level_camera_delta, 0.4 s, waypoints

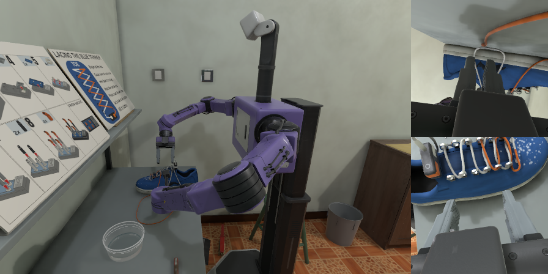R -191 463 1004, 6 79 -61, -99 0 -10, 60. L -114 525 789, 6 51 86, -100 1 7, 14. Base. Camera 567, 1 31 95, 100 -2 0

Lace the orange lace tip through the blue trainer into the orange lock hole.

R500500500 L499526518508505500500 B500500500
